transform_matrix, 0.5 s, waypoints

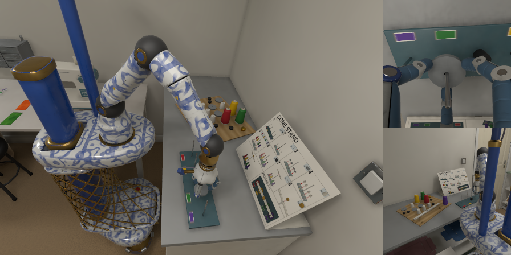R 428 -275 934, 0 1 -100, 50 87 0, 50, tips 0 -33 146, 29 16 146, -30 16 146. Base. Camera 286 -667 1603, 13 74 -66, 99 -10 9
matrix: -0.867 0.499 -0.001 0.428 0.499 0.867 0.006 -0.275 0.004 0.005 -1.000 0.934; gripper: 0.050; thumb: 0.000 -0.033 0.146; index: 0.029 0.016 0.146; middle: -0.030 0.016 0.146
base: 0.000 0.000 0.000

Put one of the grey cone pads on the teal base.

matrix: -0.866 0.499 0.002 0.428 0.499 0.866 0.004 -0.275 0.001 0.005 -1.000 0.900; gripper: 0.036; thumb: 0.000 -0.022 0.143; index: 0.017 0.008 0.142; middle: -0.018 0.008 0.142
